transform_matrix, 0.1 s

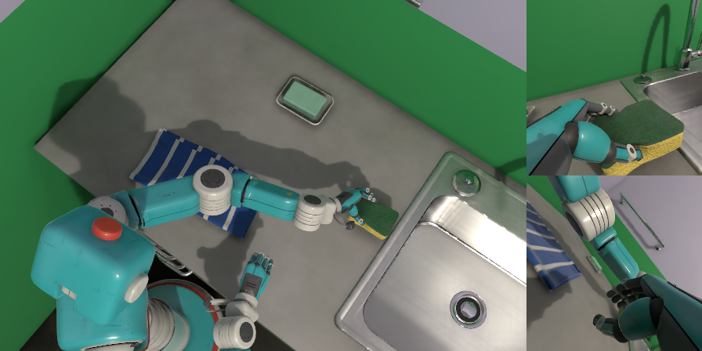R 323 44 1003, 25 49 -84, 39 74 55, 24, tips 10 14 82, 13 47 83, 3 48 82, -8 48 80, -19 50 72. L 583 131 965, 60 -36 -71, -60 -80 -10, 48, tips 11 -5 84, 14 -61 84, 3 -64 83, -9 -64 80, -19 -63 71. Camera 300 -152 2091, 6 33 -94, 99 -15 1
right matrix: -0.888 0.387 0.249 0.323 0.460 0.743 0.487 0.044 0.004 0.547 -0.837 1.003; gripper: 0.024; thumb: 0.010 0.014 0.082; index: 0.013 0.047 0.083; middle: 0.003 0.048 0.082; ring: -0.008 0.048 0.080; little: -0.019 0.050 0.072
left matrix: 0.532 -0.596 0.602 0.583 -0.483 -0.797 -0.362 0.131 0.696 -0.098 -0.712 0.965; gripper: 0.048; thumb: 0.011 -0.005 0.084; index: 0.014 -0.061 0.084; middle: 0.003 -0.064 0.083; ring: -0.009 -0.064 0.080; little: -0.019 -0.063 0.071

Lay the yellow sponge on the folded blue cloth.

right matrix: -0.888 0.387 0.249 0.322 0.460 0.743 0.486 0.044 0.003 0.546 -0.838 1.003; index: 0.013 0.047 0.082; middle: 0.003 0.049 0.082
left matrix: 0.532 -0.596 0.602 0.577 -0.483 -0.797 -0.363 0.132 0.696 -0.098 -0.712 0.982; gripper: 0.032; thumb: 0.010 -0.013 0.084; index: 0.014 -0.058 0.084; middle: 0.003 -0.061 0.083; ring: -0.009 -0.061 0.080; little: -0.019 -0.062 0.071
